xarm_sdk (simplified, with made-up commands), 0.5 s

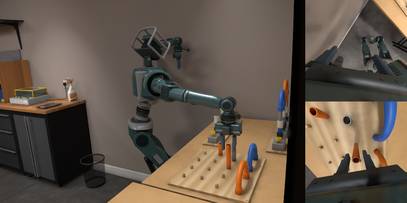R 282 -732 104, -1 -1 -100, 77 -63 -1, 38. L 302 269 412, 0 -1 -100, -27 -96 1, 110. Base. Camera -176 -1790 585, 11 97 -21, 99 -13 -8
right.set_servo_cartesian([281.8, -732.3, 104.1, -179.7, 0.8, 50.8])
right.set_gripper_position(297)
left.set_servo_cartesian([302.0, 269.4, 411.8, 179.6, -0.1, -15.8])
left.set_gripper_position(850)
base.move(0.0, 0.0, 0.0)

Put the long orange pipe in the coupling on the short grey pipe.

right.set_servo_cartesian([281.4, -732.5, 101.6, -179.7, 0.8, 50.7])
right.set_gripper_position(3)
left.set_servo_cartesian([301.9, 269.4, 411.8, 179.6, -0.1, -15.8])
base.move(-0.1, -0.1, 0.0)
